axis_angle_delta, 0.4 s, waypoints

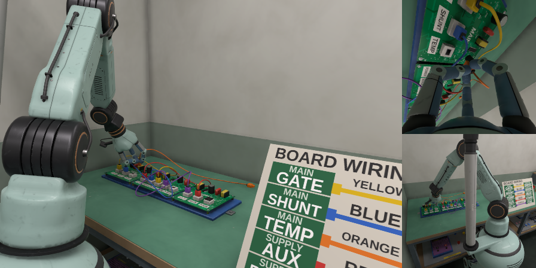R 430 320 83, 57 2 -82, 82 0 57, 5, tips 0 -4 139, 14 2 143, -15 2 144. Base. Camera -265 -553 401, 77 61 -19, 63 -78 1

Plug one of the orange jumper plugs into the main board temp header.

position: -2.0 0.0 -1.5; rotation: -0.90 -0.06 -0.42 0.3; gripper: 0.0; thumb: 0.0 0.4 -0.2; index: -2.2 -0.7 -1.3; middle: 2.3 -0.7 -1.3
base: 0.0 0.0 0.0
